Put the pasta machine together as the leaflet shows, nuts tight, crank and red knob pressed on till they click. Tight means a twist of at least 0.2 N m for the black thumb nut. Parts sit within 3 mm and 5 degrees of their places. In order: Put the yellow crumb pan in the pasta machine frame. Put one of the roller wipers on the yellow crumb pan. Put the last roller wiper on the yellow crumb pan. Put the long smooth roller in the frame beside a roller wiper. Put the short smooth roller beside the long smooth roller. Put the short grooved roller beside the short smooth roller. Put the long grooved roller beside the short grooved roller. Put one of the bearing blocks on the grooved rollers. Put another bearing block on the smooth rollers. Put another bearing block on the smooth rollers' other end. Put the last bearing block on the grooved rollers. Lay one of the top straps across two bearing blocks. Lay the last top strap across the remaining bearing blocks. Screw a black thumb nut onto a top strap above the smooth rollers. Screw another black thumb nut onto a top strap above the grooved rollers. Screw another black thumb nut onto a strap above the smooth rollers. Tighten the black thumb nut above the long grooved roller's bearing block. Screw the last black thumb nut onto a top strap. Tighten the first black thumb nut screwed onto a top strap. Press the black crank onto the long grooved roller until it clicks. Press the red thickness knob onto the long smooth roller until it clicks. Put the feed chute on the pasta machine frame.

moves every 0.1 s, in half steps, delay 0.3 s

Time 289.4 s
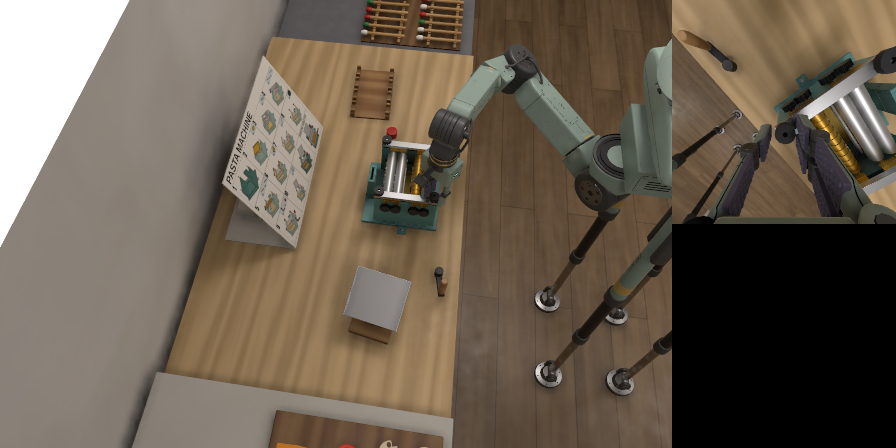C558 R564810466500600500416500555031e615774536

R499500502500382500500e501498498
R500500500500378500500e498502499
R500500500500378500500e500498500
R500500500500382500500e503492499
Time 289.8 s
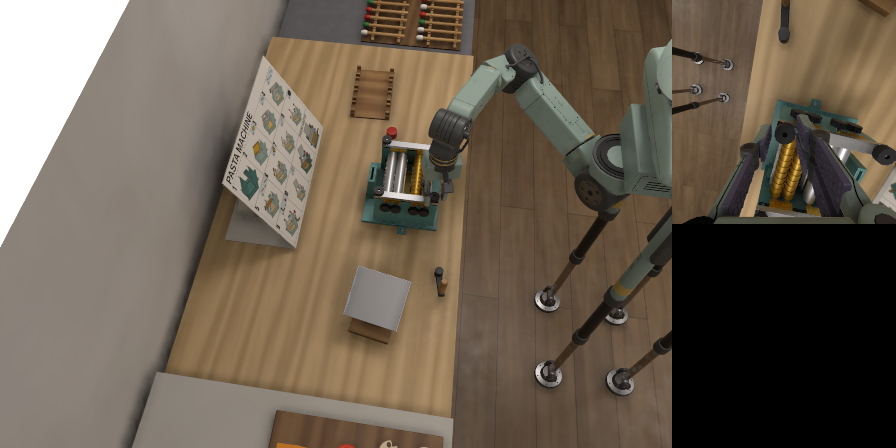C558 R564809466500600500404500471031e615774536

R500500500502380501500e500500500
R500500500500380500500e501498498
R497500501500378500500e494510499
R499500502500380500500e496508500
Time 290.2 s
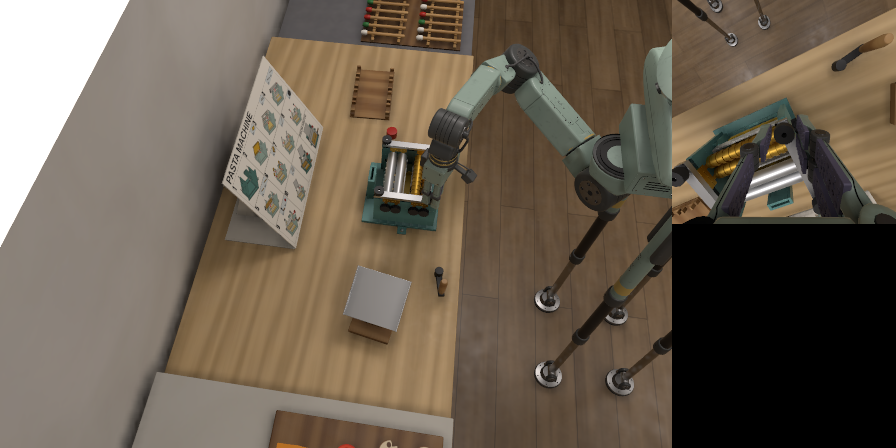C558 R564809466500600500463500407031e615774536

R500500500500388500469e494508499
R500500500500430500500
R498500499500476500500
hold
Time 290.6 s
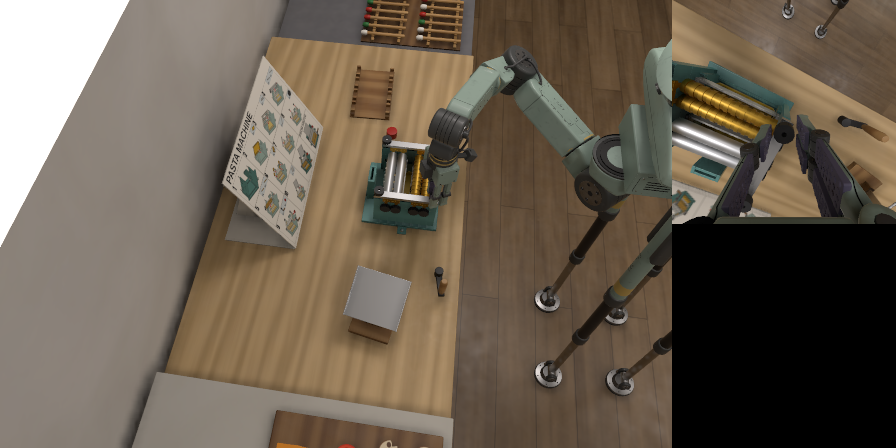C558 R564810467500600500549500413031e615775536

hold
hold
hold
hold
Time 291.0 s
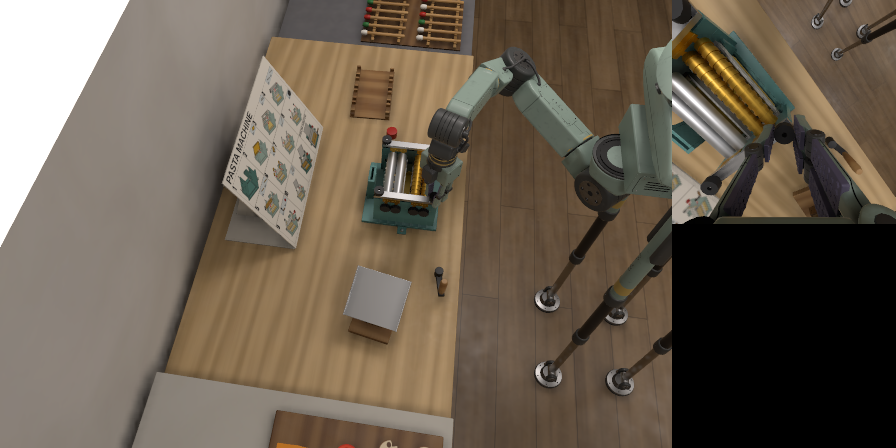C558 R564809467500600500566500425024e614776536

R501500498500550500500
R501500498500600500500
R501500498500620500500e530446497
R500500500500620500500
